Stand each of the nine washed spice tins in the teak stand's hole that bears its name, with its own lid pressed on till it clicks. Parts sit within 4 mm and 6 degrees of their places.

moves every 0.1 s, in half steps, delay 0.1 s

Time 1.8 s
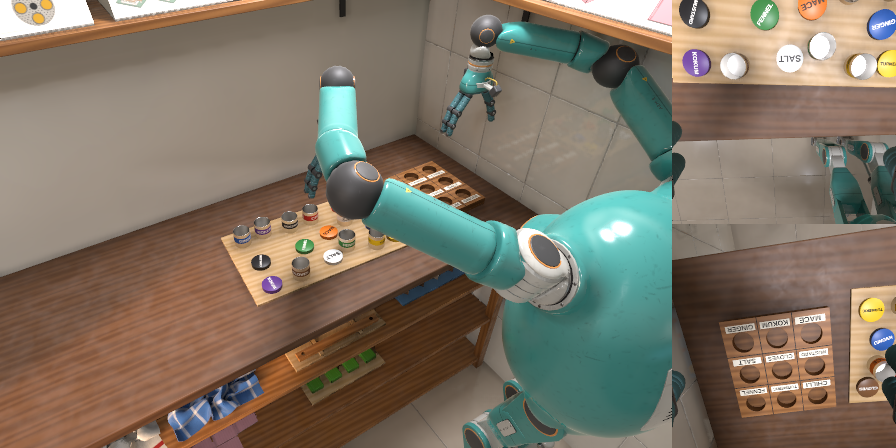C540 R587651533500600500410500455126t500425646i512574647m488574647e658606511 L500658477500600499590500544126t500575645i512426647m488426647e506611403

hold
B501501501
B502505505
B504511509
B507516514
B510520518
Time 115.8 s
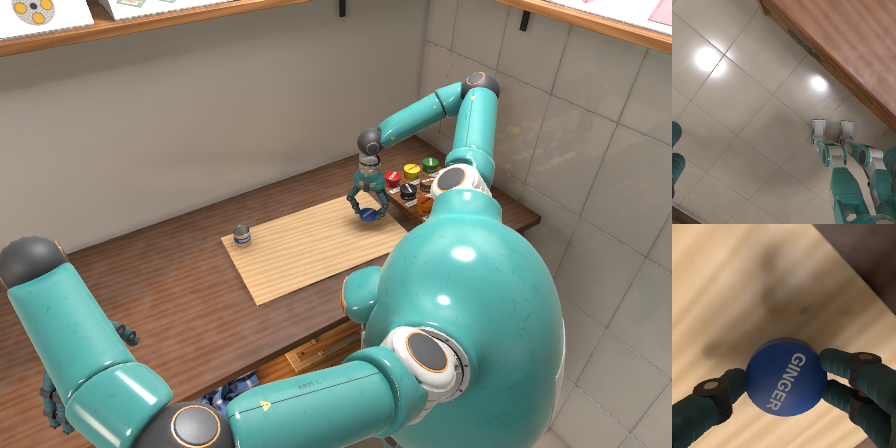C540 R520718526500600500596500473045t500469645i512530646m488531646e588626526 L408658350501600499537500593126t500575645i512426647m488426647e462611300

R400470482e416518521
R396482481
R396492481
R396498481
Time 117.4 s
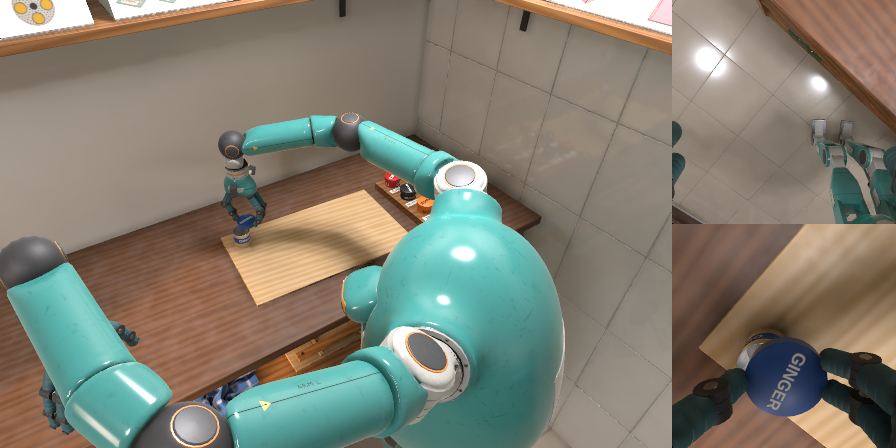C540 R433711510501600500596499473045t500469645i512530646m488531646e507645509 L408658350501600499537500593126t500575645i512426647m488426647e462611300

hold
R498500502
hold
hold
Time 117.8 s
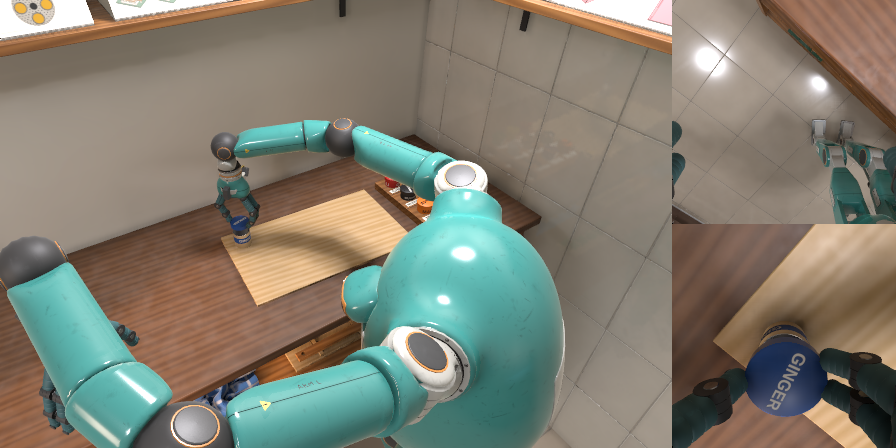C540 R430712509500600500596500473045t500469645i512530646m488531646e504646506 L408658350501600499537500593126t500575645i512426647m488426647e462611300

R498514500
R498524500
R500526498
R500520500
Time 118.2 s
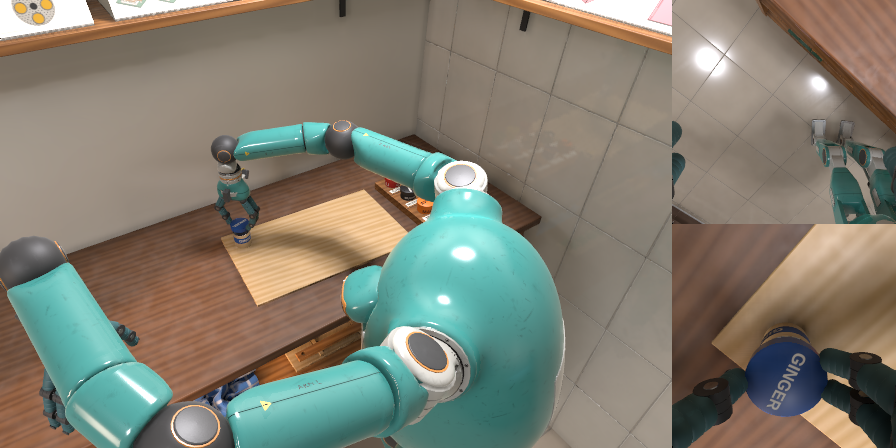C540 R430715509500600500596500473045t500469645i512530646m488531646e504647506 L408658350501600499536500593126t500575645i512426647m488426647e462611300

R500518500
R500518500
R500518500
R500520500
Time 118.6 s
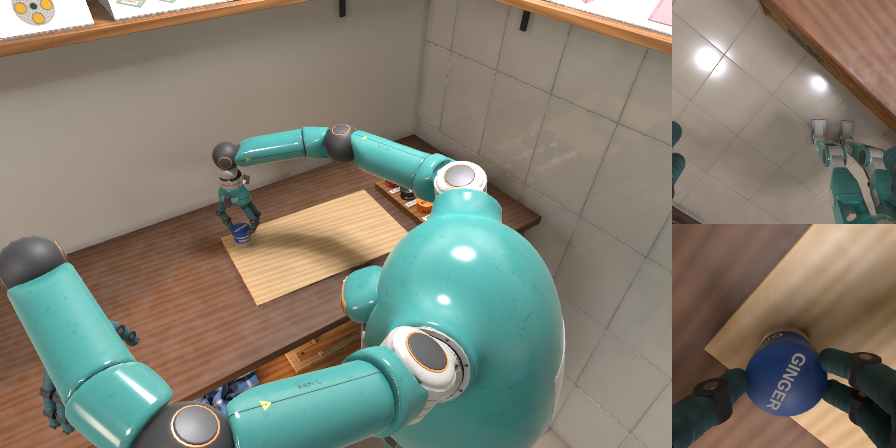C540 R430719509500600500596500473045t500469645i512530646m488531646e504649505 L408658350501600499537500593126t500575645i512426647m488426647e462611300

R500520500
R500522500
hold
hold
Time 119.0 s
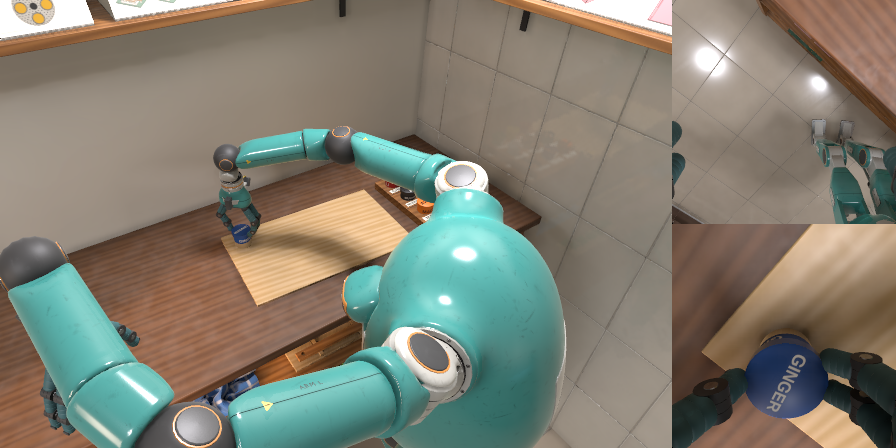C540 R430720509500600500596500473045t500469645i512530646m488532646e503650505 L409658350501600500537500593126t500575645i512426647m488426647e462611300

hold
hold
R502500500
R506482503
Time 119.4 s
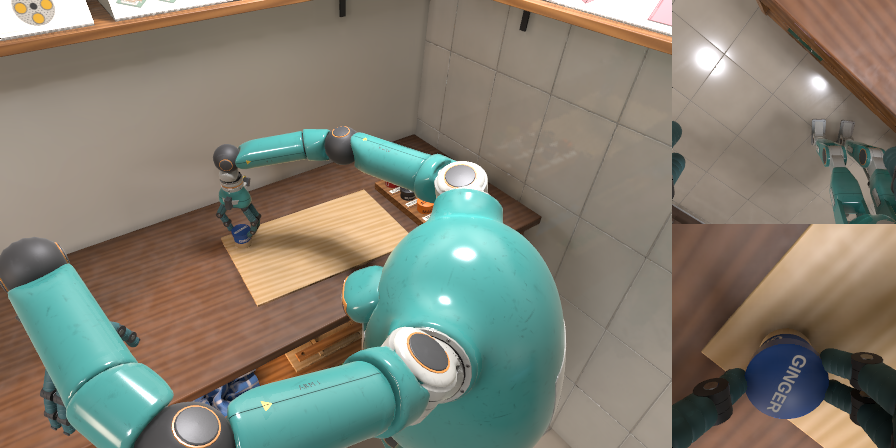C540 R430720509500600500596500473045t500469645i512530646m488532646e503650505 L408658350501600499537500593126t500575645i512426647m488426647e462611300

R519460507
R537436512
R564436518
R585450524
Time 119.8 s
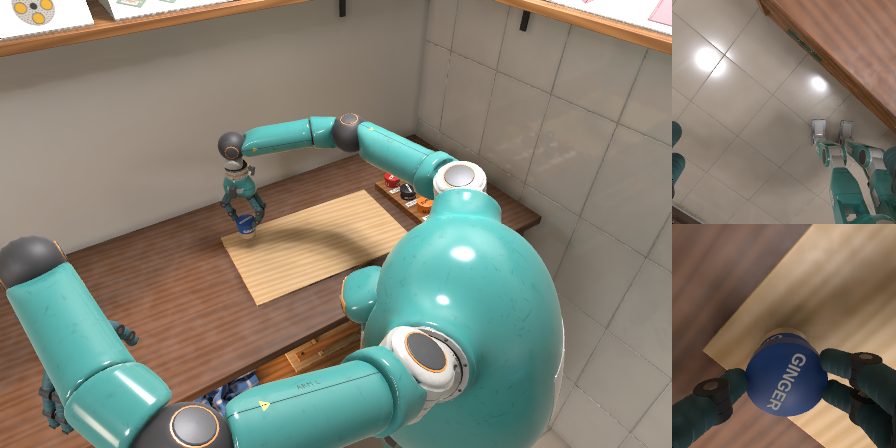C540 R436710511500600500596500473045t500469645i512530646m488532646e508645511 L408658350501600500536500593126t500575645i512426647m488426647e462611300

R595464529
R601476530
R604488531
R606496531
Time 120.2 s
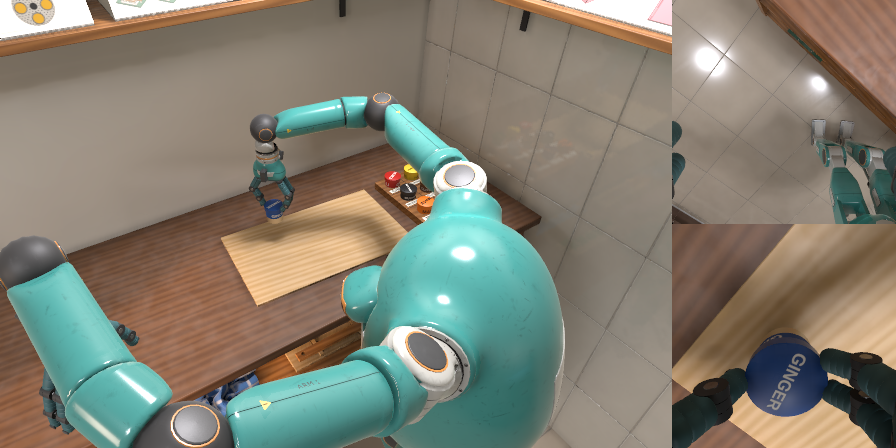C540 R457703517499600501596501473045t500469645i512530646m488532646e529638524 L408658350501600500537500593126t500575645i512426647m488426647e462611300

R604500531
R604502531
R604502531e597478511
R602500530e597476503
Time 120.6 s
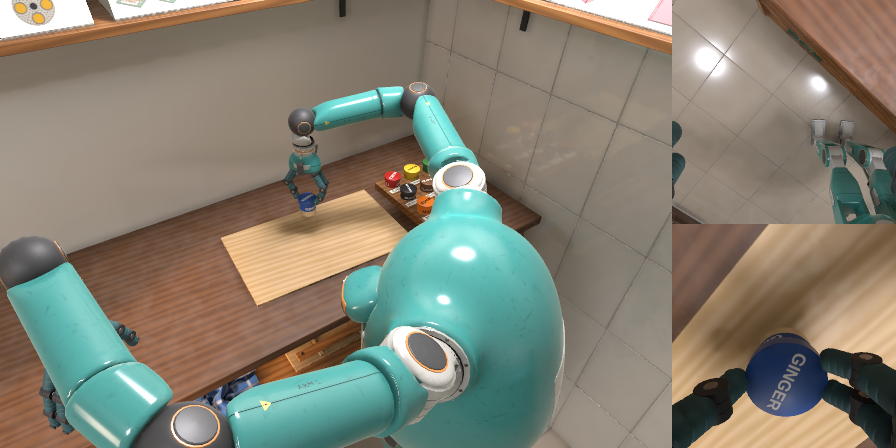C540 R480703524500600500596500473045t500469645i512530646m488532646e552634530 L408658350501600500537500593126t500575645i512426647m488426647e462611300

R602500530e600476496
R602500530
R602502532
R604504531
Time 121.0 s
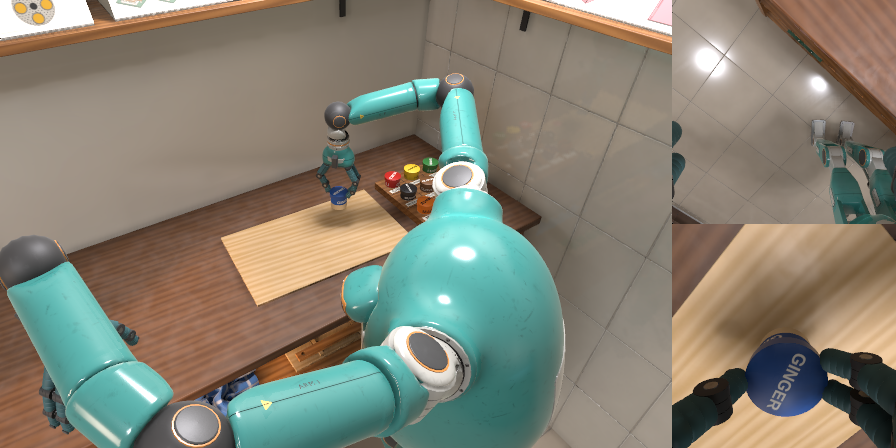C540 R503702531500600500596500473045t500469645i512530646m488532646e574628530 L408658350501600500537500593126t500575645i512426647m488426647e462611300

R604500531
R604500531500500500500
R602500530
R604500531
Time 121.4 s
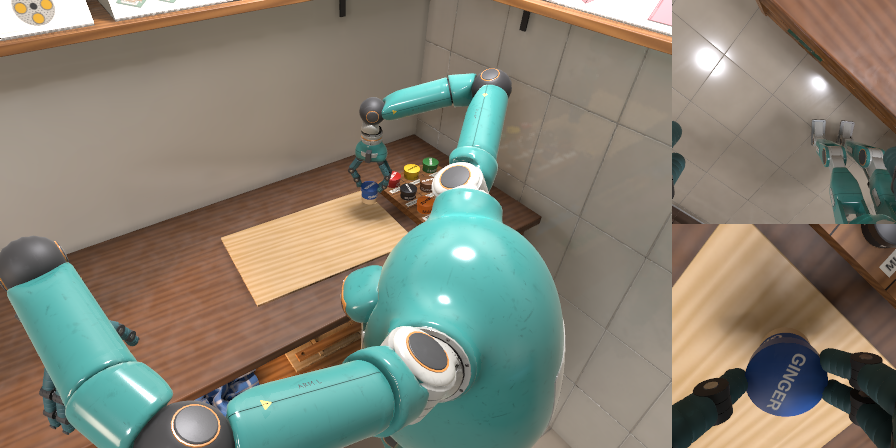C540 R527703538500600500596501473045t500469645i512530646m488532646e594623522 L408658350501600500537500593126t500575645i512426647m488426647e462611300

R602500530e566484454
R602500530e562490453
R601500530
R602500530
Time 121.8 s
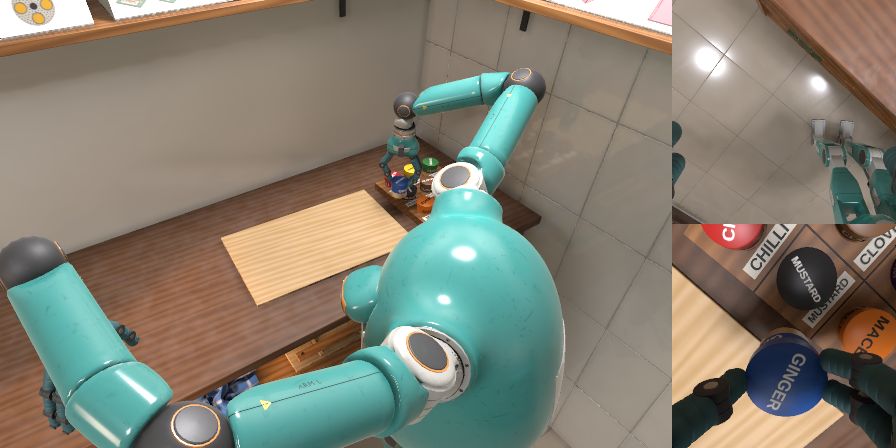C540 R550703545500600500596500473045t500469645i512530646m488532646e610618512 L408658350501600500537500593126t500575645i512426647m488426647e462611300

R606500533
R604500531
R602500530e532502463
R602502530e529508468
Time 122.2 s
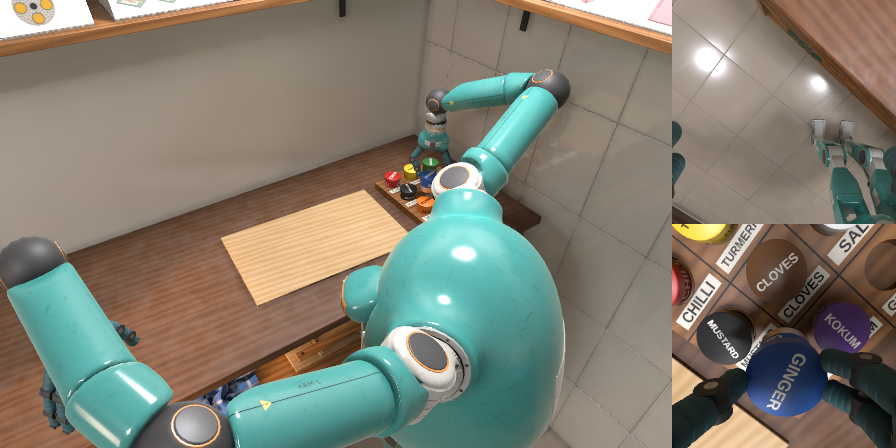C540 R573703552500600500596500473045t500469645i512530646m488532646e619615502 L408658350501600500537500593126t500575645i512426647m488426647e462611300

R602504530e524506474
R601506530500500500500e519504481
R581522525e503496496
R560536520e486488510
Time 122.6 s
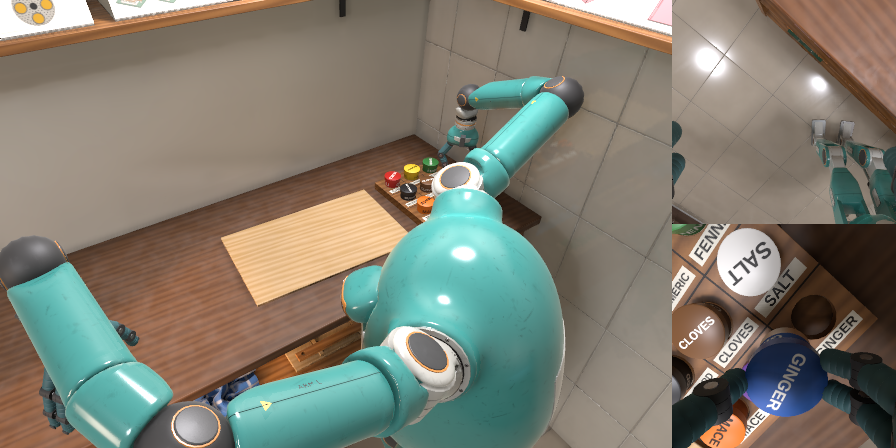C540 R595704558500600500596500473045t500469645i512530646m488532646e625617496 L408658350501600500537500593126t500575645i512426647m488426647e462611300

R533536511e479488515
R515532504e486496514
R506518501
hold
